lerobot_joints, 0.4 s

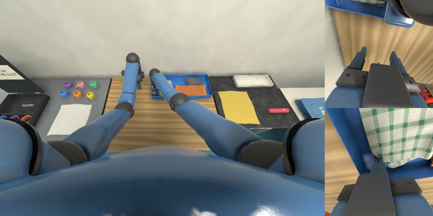R joints -26 50 30 -2 -81 24, 624 40 798, 0 -4 -100, 3 -100 4, 2. L joints -4 38 71 0 -108 -85, 642 172 898, 0 -1 -100, -100 0 0, 70. Torso joints 657. Base. Head 0 63. Camera 92 0 1563, 46 0 -89, 0 -100 0
{"right_j1.pos": -26.0, "right_j2.pos": 49.6, "right_j3.pos": 30.0, "right_j4.pos": -2.3, "right_j5.pos": -80.8, "right_j6.pos": 24.5, "right_grip.pos": 2, "left_j1.pos": -4.3, "left_j2.pos": 37.7, "left_j3.pos": 70.6, "left_j4.pos": 0.4, "left_j5.pos": -108.1, "left_j6.pos": -85.4, "left_grip.pos": 74, "t1.pos": 657.0, "forward.pos": 0.0, "left.pos": 0.0, "turn_left.pos": 0.0, "pan.pos": -0.1, "tilt.pos": 63.0}

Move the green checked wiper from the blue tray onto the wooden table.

{"right_j1.pos": -25.0, "right_j2.pos": 47.3, "right_j3.pos": 37.5, "right_j4.pos": -1.0, "right_j5.pos": -85.6, "right_j6.pos": 19.4, "right_grip.pos": 0, "left_j1.pos": -4.4, "left_j2.pos": 37.7, "left_j3.pos": 70.6, "left_j4.pos": 0.4, "left_j5.pos": -108.2, "left_j6.pos": -85.0, "left_grip.pos": 74, "t1.pos": 656.7, "forward.pos": 0.0, "left.pos": 0.0, "turn_left.pos": 0.0, "pan.pos": -0.2, "tilt.pos": 62.9}
